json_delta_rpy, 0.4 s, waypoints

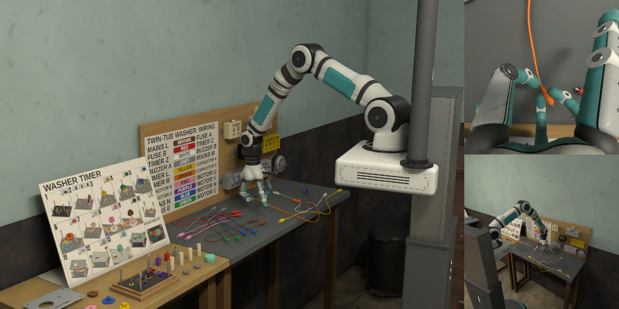R 590 -193 38, -6 -3 -100, 90 42 -7, 21, tips 0 -18 134, 110 -35 132, 13 14 134, -12 15 134, -111 -36 131. Base. Camera -268 1811 721, 42 -88 -22, -90 -43 0

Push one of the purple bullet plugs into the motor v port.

{"arm": {"position": {"x": 0.6, "y": -0.5, "z": 11.8}, "rotation": {"roll": 0.1, "pitch": 0.1, "yaw": 0.0}, "grip": 0.04, "thumb": {"thumb_x": 0.0, "thumb_y": 0.2, "thumb_z": -0.6}, "index": {"index_x": 3.2, "index_y": -1.6, "index_z": -3.0}, "middle": {"middle_x": -5.6, "middle_y": 0.6, "middle_z": -0.9}, "ring": {"ring_x": 5.1, "ring_y": -0.8, "ring_z": -1.8}, "little": {"little_x": -2.4, "little_y": -0.6, "little_z": -2.3}}}
